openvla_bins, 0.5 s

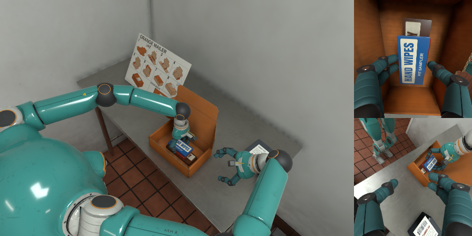R 160 179 880, -58 22 78, -4 -97 24, 64, tips 0 -41 145, 12 40 146, -12 40 147. L 15 128 1120, -1 66 75, -68 55 -49, 62, tips 0 40 145, 12 -39 146, -12 -39 147. Base. Camera 972, 2 -67 -74

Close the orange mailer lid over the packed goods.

128 128 128 128 128 128 129 128 128 128 128 128 128 128 128 128 119 91 86 125 131 128 125 128 128 128 128 128 128 128 128 128 128 128 128
